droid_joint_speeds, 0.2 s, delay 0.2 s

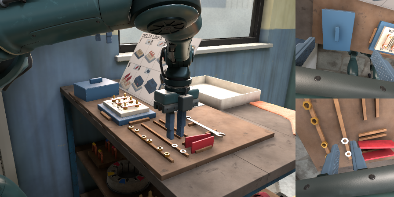R joints 108 45 -124 101 -81 67 -40, 464 -236 62, 0 0 -100, 100 0 0, 23. L joints 108 52 -88 83 -81 106 -147, 498 321 266, 0 0 -100, 0 -100 0, 110. Torso joints 387. Base. Camera 79 -711 355, 50 81 -31, 85 -53 0

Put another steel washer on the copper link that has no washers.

[-0.08, -0.07, -0.13, -0.05, -0.05, -0.18, 0.02, 0.79, -0.01, 0.01, 0.00, 0.01, 0.00, -0.01, 0.00, 0.00, 0.004, 0.000, 0.000, 0.00]
